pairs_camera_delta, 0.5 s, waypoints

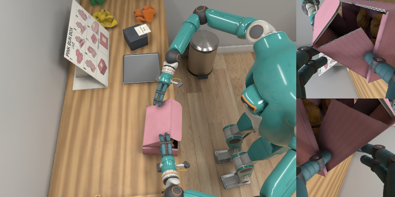R 46 25 1172, -30 94 -15, -9 -19 -98, 49, tips 0 -33 145, 12 33 146, -12 33 147. L 61 186 1057, -12 -64 76, -5 77 64, 67, tips 0 41 145, 12 -45 146, -12 -39 146. Base. Camera 1115, -5 -54 -84

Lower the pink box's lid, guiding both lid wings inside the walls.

R: position x=+0 y=+5 z=+9 rotation rx=+0.2 ry=+0.1 rz=-0.2 grip=+18 thumb thumb_x=+0 thumb_y=-18 thumb_z=+1 index index_x=+0 index_y=+0 index_z=+0 middle middle_x=+0 middle_y=+0 middle_z=+0 | L: position x=+1 y=+10 z=+17 grip=+1 thumb thumb_x=+0 thumb_y=+3 thumb_z=+0 index index_x=+0 index_y=+5 index_z=+0 middle middle_x=+0 middle_y=-2 middle_z=+0 | base forward=+0 left=+0 turn_left=+0.0
